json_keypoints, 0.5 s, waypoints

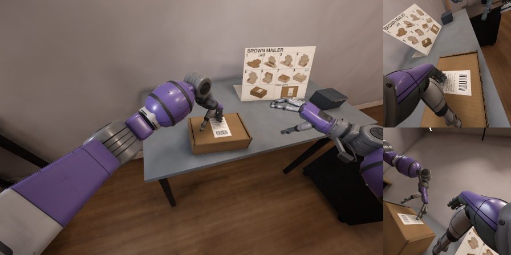R 494 -323 1012, 52 54 -67, 46 48 74, 96, tips 15 -12 123, 21 106 124, 4 106 125, -12 107 122. L 548 -88 925, -18 9 -98, -64 75 18, 96, tips 15 12 123, 21 -106 124, 4 -104 124, -13 -107 122. Base. Head 0 49. Camera 135 0 1371, 66 0 -75, 0 -100 0
{"right": {"points": [431.6, -387.5, 1092.2, 466.7, -351.2, 968.9, 520.4, -295.3, 1055.2], "thumb": [14.9, -12.0, 123.0], "index": [21.1, 105.8, 124.1], "middle": [4.0, 106.1, 125.5], "ring": [-12.5, 107.0, 122.0]}, "left": {"points": [568.8, -98.5, 1042.8, 510.4, -44.4, 935.8, 584.6, -131.0, 914.5], "thumb": [14.6, 12.2, 122.5], "index": [21.3, -105.6, 124.2], "middle": [4.3, -104.0, 124.3], "ring": [-12.8, -107.0, 121.8]}, "base": [0.0, 0.0, 0.000], "head": [0.000, 0.851]}

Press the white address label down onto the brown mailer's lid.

{"right": {"points": [434.4, -388.5, 1091.9, 469.4, -352.1, 968.5, 523.1, -296.2, 1054.8], "thumb": [15.0, -11.5, 123.6], "index": [21.0, 106.0, 124.5], "middle": [4.1, 106.4, 125.4], "ring": [-12.4, 106.9, 122.1]}, "left": {"points": [559.7, -99.5, 1055.4, 499.1, -44.2, 950.3, 573.2, -130.2, 926.4], "thumb": [14.6, 12.3, 122.5], "index": [21.2, -105.8, 124.6], "middle": [3.3, -108.1, 125.2]}, "base": [0.2, -0.3, 0.000]}
